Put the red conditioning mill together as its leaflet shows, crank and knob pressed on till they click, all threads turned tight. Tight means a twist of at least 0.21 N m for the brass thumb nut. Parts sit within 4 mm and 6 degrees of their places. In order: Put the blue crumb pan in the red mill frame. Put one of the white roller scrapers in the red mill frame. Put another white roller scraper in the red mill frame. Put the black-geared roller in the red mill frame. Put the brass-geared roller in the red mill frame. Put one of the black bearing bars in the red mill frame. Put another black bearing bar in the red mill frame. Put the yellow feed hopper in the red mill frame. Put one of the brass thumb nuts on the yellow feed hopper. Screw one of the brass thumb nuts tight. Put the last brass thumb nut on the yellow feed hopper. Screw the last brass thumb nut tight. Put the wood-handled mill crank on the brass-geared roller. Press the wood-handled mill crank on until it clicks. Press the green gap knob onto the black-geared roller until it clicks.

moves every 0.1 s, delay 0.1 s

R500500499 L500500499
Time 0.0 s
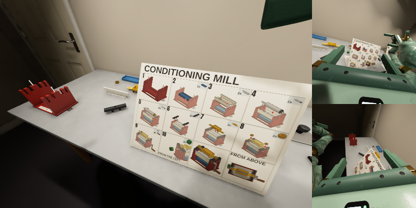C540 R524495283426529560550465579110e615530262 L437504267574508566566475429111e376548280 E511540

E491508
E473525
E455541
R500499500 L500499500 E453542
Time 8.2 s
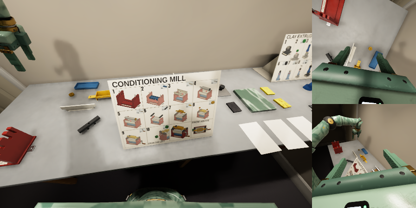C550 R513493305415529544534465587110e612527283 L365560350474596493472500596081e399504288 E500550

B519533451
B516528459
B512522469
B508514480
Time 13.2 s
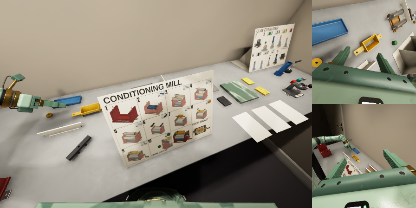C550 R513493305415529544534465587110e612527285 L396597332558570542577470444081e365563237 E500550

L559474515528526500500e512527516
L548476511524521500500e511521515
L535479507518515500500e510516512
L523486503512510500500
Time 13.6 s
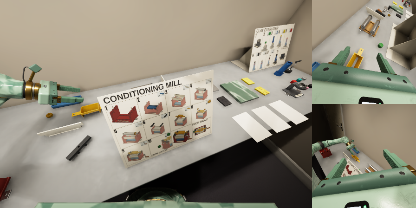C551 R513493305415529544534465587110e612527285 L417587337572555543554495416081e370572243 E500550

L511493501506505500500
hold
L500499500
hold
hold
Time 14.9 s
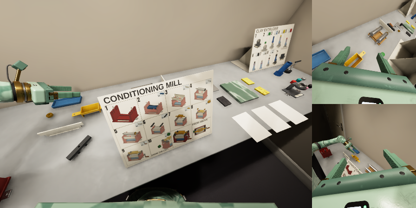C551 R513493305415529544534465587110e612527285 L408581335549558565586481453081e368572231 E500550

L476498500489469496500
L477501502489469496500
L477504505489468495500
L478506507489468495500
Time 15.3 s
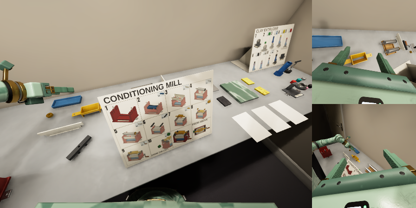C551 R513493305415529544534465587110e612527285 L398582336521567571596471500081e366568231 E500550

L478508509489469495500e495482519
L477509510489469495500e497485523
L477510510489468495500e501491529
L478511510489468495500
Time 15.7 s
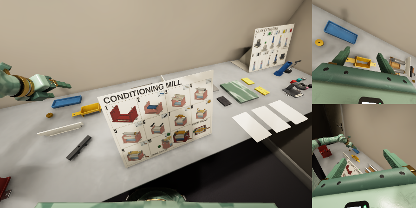C550 R513493305415529545534465587110e612527285 L388586340495578563582468546081e365562241 E500550

L480511510489469495500e508497536
L480511510489469495500e508492536
L480510509489469496500e509489535
L481510509489469496500e511488536
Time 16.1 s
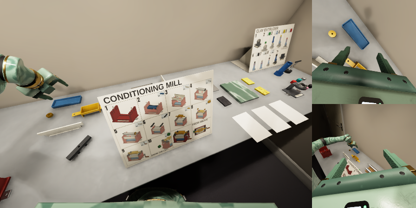C551 R513493305415529545534465587110e612527285 L380591345477588542550474583081e369560255 E500550

L482510509489469495500e513486536
L483511508489469495500e515485536
L484510508489469495500e517483536
L484510508490470496500e520483536
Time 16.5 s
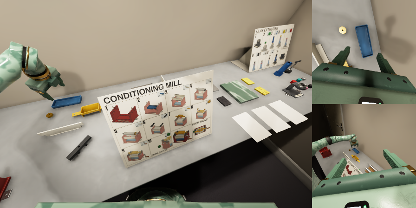C550 R513493305415529545534465587110e612527285 L372596349470594514506487599081e375554270 E500550

L485512508490472496500e525487535
L488515507492476496500e526490532
L492520503495486498500e518497520
L495521500499495500500e506502507
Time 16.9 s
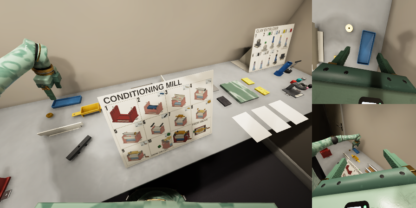C551 R513493305415529545534465587110e612527285 L367602351474596492472500596081e385549283 E500550

L498515499
L499506499
hold
hold
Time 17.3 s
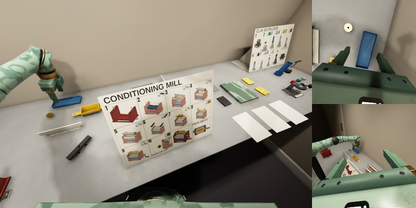C551 R513493305415529544534465587110e612527285 L366606351473596493472500596081e385550283 E500550

hold
hold
L501505505500501500500
L502510509e512500512
L502515509499501500500e514501512
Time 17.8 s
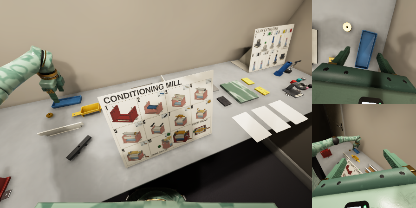C551 R513493305415529544534465587110e612527285 L367609353473596492472500596081e387551285 E500550

L500516505500501500500e509502509
L499518502e505504504
L498517500e504504502
L497516499
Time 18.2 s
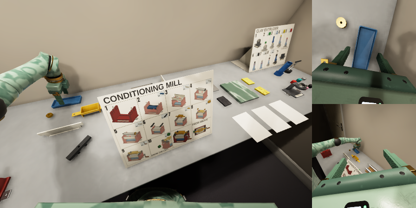C551 R513493305415529544534465587110e612527285 L366616355473596492473500596081e391552288 E500550

L498514499
L499510499
L499506499
hold
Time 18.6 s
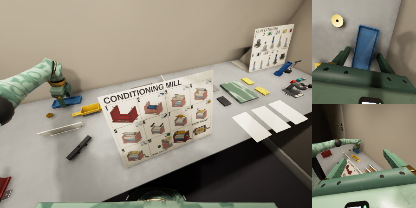C551 R513493305415529544534465587110e612527285 L366621355473596492473500596081e392554288 E500550

hold
L500499500500500500460
L500499500500500500460
L500499500500500500460
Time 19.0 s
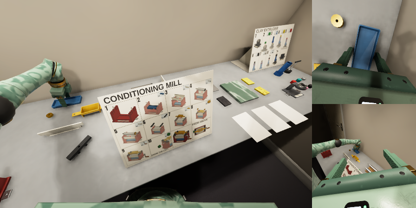C551 R513493305415529544534465587110e612527285 L366621355474596492473500596057e392555288 E500550

L500499499500500500490
L500499499500500500490
L500499499500500500490
hold
hold
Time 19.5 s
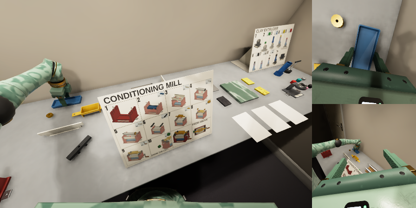C551 R513493305415529544534465587110e612527285 L366621355474596492473500596057e392555288 E500550

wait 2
L500494500
L500488500
L500477499500501500500
L500467497500504500500
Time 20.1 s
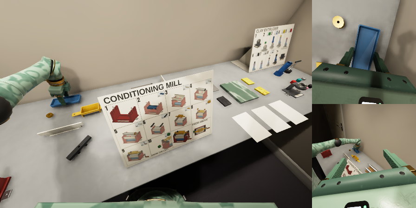C551 R513493305415529544534465587110e612527285 L366616355473596493474500597057e390552287 E500550

L498456491500511500500
L496449485500519500500
L494444481500524499500
L495443480500526499500
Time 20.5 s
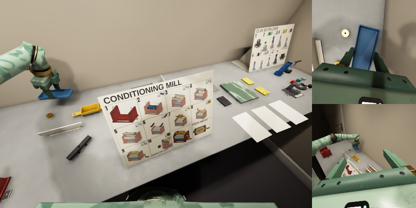C551 R513493305415529544534465587110e612527285 L364595350472596500498499600057e378542277 E500550

L495446480499525500500
L496451482499523500500
L497464487499517500500
L498478492500511500500
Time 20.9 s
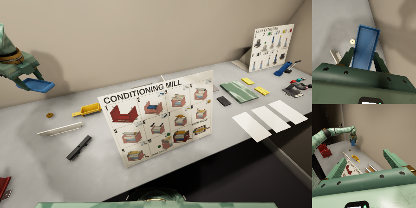C550 R513493305415529544534465587110e612527285 L362576343474596509530500595057e371534266 E500550

L498489497500505500500
hold
hold
hold
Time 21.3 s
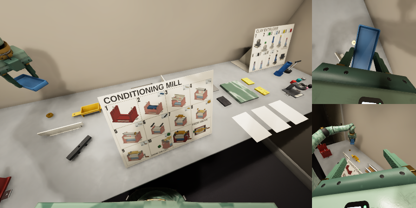C551 R513493305415529544534465587110e612527285 L362573342474596510534500594057e371533265 E500550

B500499503
B500496511
B500491523
L501499499 B501486536
B501482547
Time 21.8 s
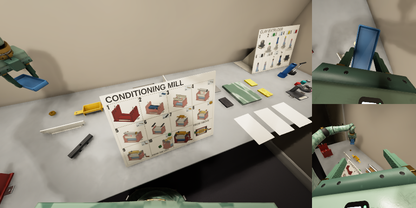C551 R513493305415529544534465587110e612527287 L362573342474596510534500594057e371533263 E500550

B501478557
B501475566
B502472573
B502470576
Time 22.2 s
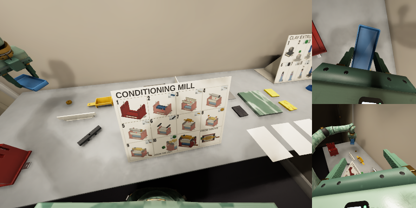C551 R513493305415529544534465587110e611527288 L362573342474596510534500594057e371533261 E500550

B502469579
B502470579
B502471577
B502472572
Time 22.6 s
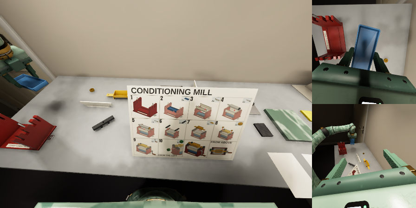C550 R513493305415529544534465587110e611527288 L362573342474596510534500594057e370533261 E500550

B502474566
B501478558
B501482547
B501486537
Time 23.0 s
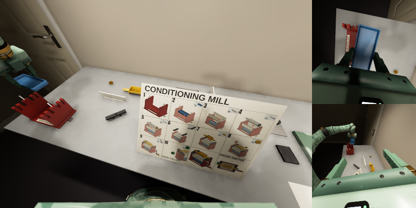C551 R513493305415529544534465587110e611527286 L362573342474596510534500594057e370533263 E500550

B500490525
B500495512
hold
hold
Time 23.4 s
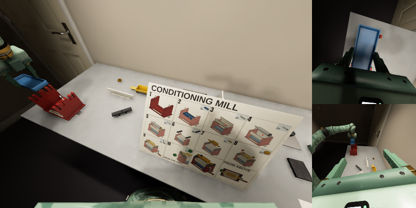C550 R513493305415529544534465587110e612527285 L362573342474596510534500594057e370533265 E500550

hold
hold
L500503501
L500509503
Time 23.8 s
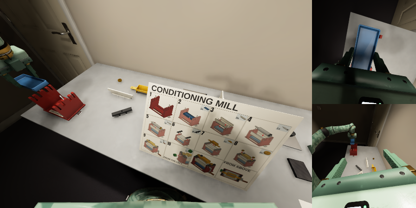C551 R513493305415529544534465587110e612527285 L362573342474596510534500594057e371533265 E500550

L500517505500501500500
L499522507
L499519506
L500513504
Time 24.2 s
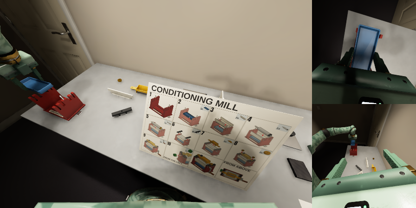C551 R513493305415529544534465587110e612527285 L362581344474596510535500594057e372536267 E500550

L500505502
hold
hold
hold
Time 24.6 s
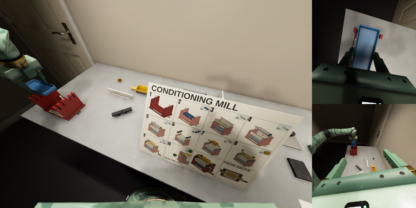C551 R513493305415529544534465587110e612527285 L362583345474596510535500594057e372537267 E500550

hold
L502500499500501500500
L504502499
L507503499
L509505499499501499500
L509511499
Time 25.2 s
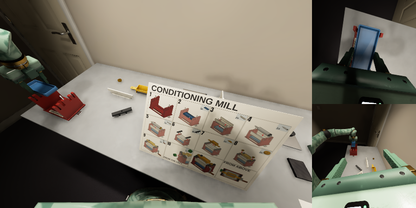C551 R513493305415529544534465587110e612527285 L364585345474596510536500593057e372537267 E500550

L507519500
L504528500
L501534499
L500537499
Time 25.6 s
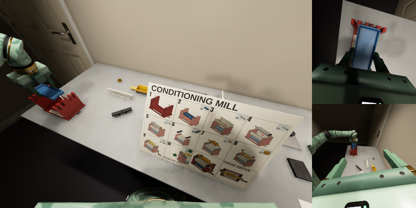C551 R513493305415529544534465587110e612527285 L366594345475596509536501593057e372542267 E500550

L500537499
L500535499
L500531500
L500523500
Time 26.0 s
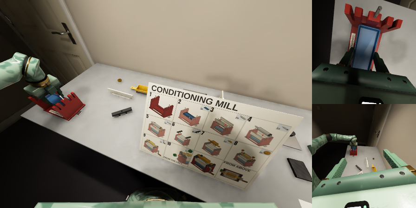C551 R513493305415529544534465587110e612527285 L366610345475596509536501593057e373548268 E500550

L500514499
L500505499
hold
hold
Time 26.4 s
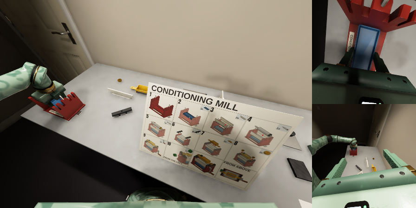C551 R513493305415529544534465587110e612527285 L366615345475596509536500593057e373550268 E500550

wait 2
L500502500500500501500
L500505500
L501507500
L501506500
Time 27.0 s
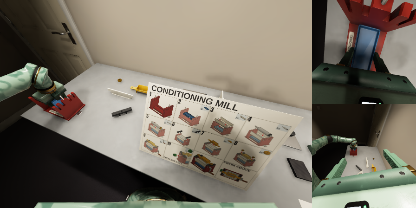C551 R513493305415529544534465587110e612527285 L366617345474596509536501593057e373550269 E500550

L500505500
L500503499
L500501499
hold
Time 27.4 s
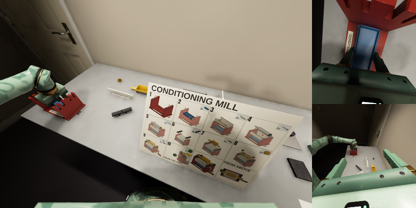C551 R513493305415529544534465587110e612527285 L366619345474596510536500593057e374551269 E500550

hold
L500500500500500500500
hold
hold
L500500499500500500513
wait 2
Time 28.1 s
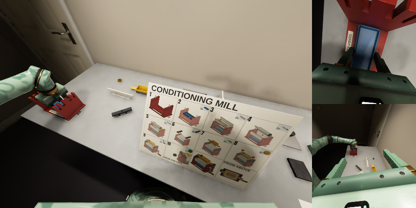C551 R513493305415529544534465587110e612527285 L366619345474596510536500593070e373551269 E500550

hold
R502502502499501500460 L500497500
R505506507497503500460 L500493500
R511514516494506499460 L500485500
R518523526490511499462 L501476499
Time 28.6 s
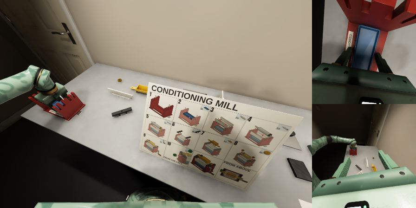C551 R514495307416530546536468587059e613529284 L366617345474596510537500593070e373550268 E500550

R525532535486515499500 L501468500
R529537540484517498500 L501464500
R531540544483518498500 L500462500500501500500
R531540545483519498500 L501462500500502500500
